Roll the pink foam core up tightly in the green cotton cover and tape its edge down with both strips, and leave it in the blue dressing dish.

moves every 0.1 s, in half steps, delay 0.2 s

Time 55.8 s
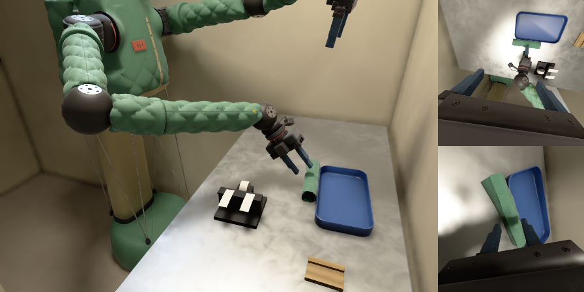C528 R561625449556579473567439458044e417551416 L574529460488598515453508412110e533504567

R507482500532536537500
R509480501532538537500
R508480502530536536500
R507484504524528530500
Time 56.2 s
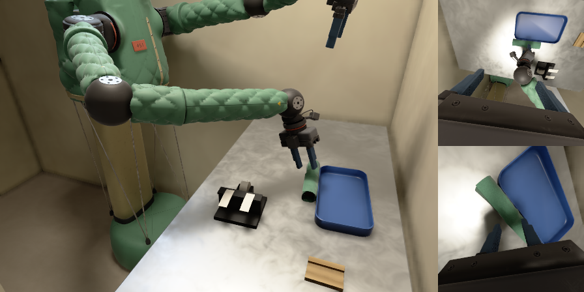C528 R563622448525595483564470429044e429548421 L574529460488598516453508412110e533504567

R504486505518522522500e553504533
R500492504509512512500
hold
hold
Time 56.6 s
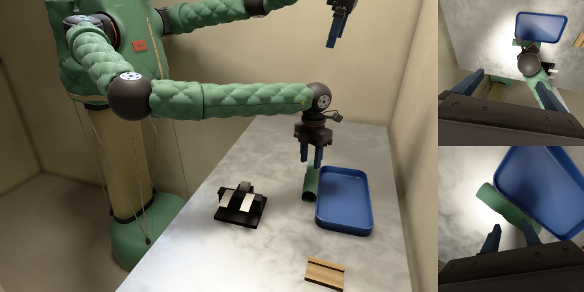C528 R565620448502600499550498413044e439548426 L574529460488598516453508412110e533504567

hold
R479488484507508500489
R458480464518518501500
R439474446527528502500
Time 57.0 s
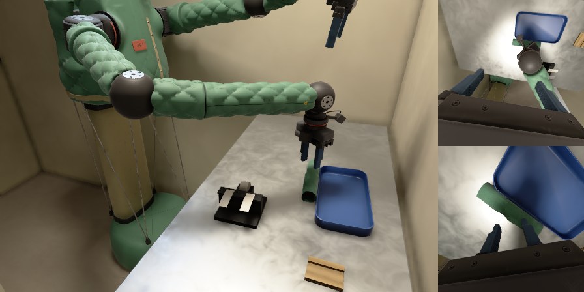C528 R564619448500600500549500413044e440547427 L574529460488598515453508412110e533504567

R427474439534532501500e433516468
R422474434536534502500
R422476432536534502500
R423482433536534502500
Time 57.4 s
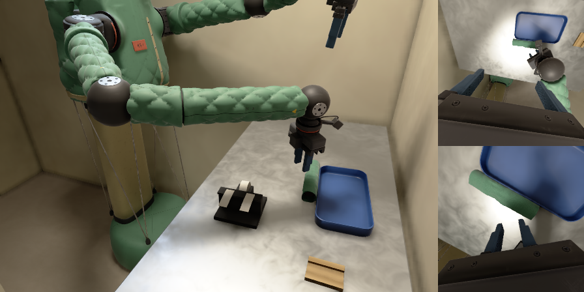C528 R553615437501598518532517407033e425549419 L574529460488598516453508412110e533504567

R423486433536534502500
R425492434533530503500e441518487
R422496427531530502500e438512487
R424500428529528503500
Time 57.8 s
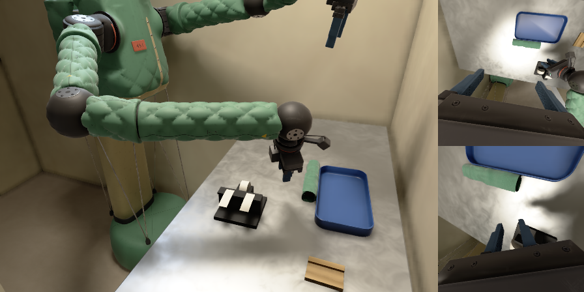C528 R536612422507590542508542410033e406552412 L574529460488598515453508412110e533504567

R424504428529528503500
R426508432530528501500
R427512430529528503500
R441512445522522501500
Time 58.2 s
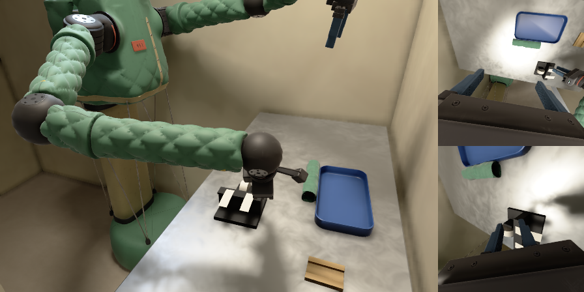C528 R520612407516579559489561422033e389554409 L574529460488598515453508412110e533504567

R455510458516516500500e492514502
R475504479509508501500
hold
hold
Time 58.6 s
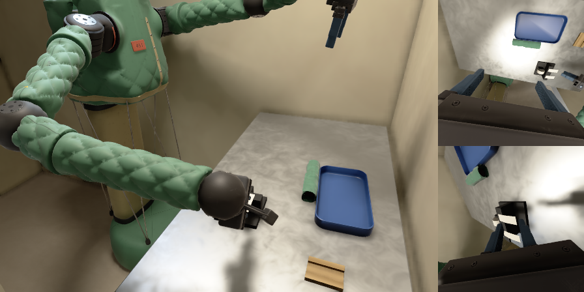C528 R507615394527568568476573436033e377557409 L574529460488598516453508412110e533504567

hold
R499506518
R498516531
R501520535
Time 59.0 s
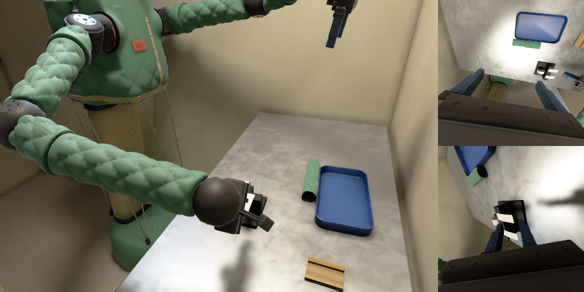C528 R506616393527567569475574438033e377557408 L574529460488598515453508412110e533504567

R504516530
R507516527
R506514522
R503508515
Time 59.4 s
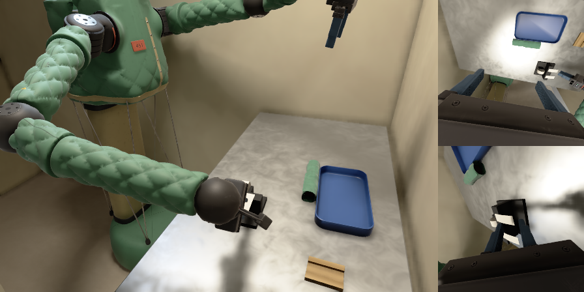C528 R507620399527567569475574437033e375559409 L574529460488598516453508412110e533504567

hold
hold
hold
R501496503500500500467
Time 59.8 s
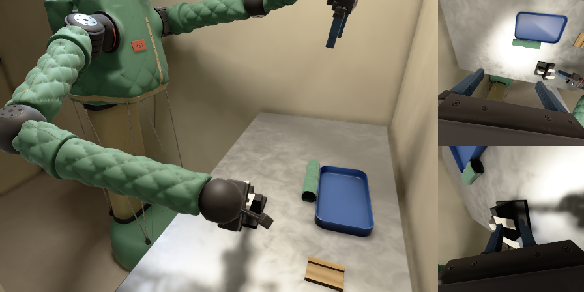C528 R508622401527567569475574437033e375560409 L574529460488598516453508412110e533504567

hold
hold
R500494504
R499482509
